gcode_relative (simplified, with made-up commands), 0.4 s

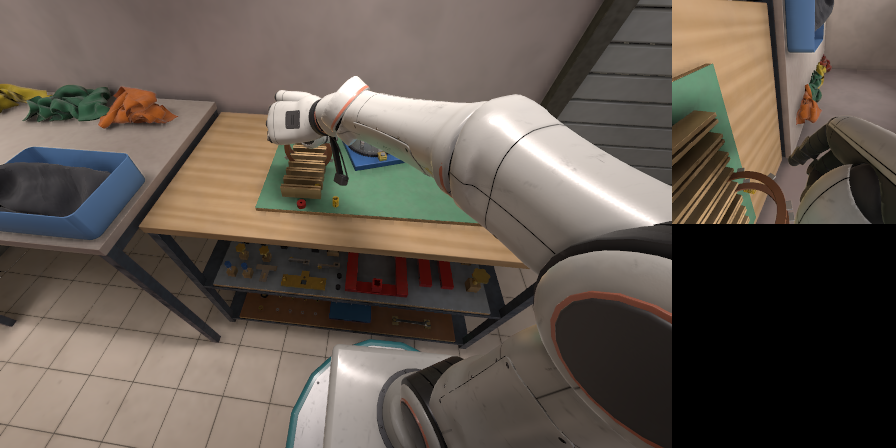R 615 309 910, 79 1 -62, -1 100 0, 100, tips 22 -16 175, 22 148 176, 9 62 105, -14 57 93, -30 55 84. Base. Head 5 52. Camera 16 164 1313, 62 6 -78, 9 -100 0

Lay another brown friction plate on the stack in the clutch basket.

G91 G1 X0.7 Y-1.3 Z-4.3 A0.0 B0.0 C0.0 S99.4
